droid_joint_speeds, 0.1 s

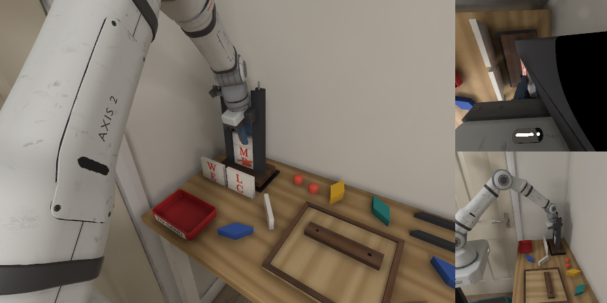R joints -16 44 88 -9 36 -62, 695 162 138, 24 -2 -97, 97 -10 24, 15. Torso joints 536. Base. Camera 113 -180 526, 68 49 -54, 54 -84 -8

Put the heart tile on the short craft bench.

[0.00, -0.06, 0.02, 0.01, 0.03, 0.00, 0.89, 0.000, 0.000, 0.000, 0.00]
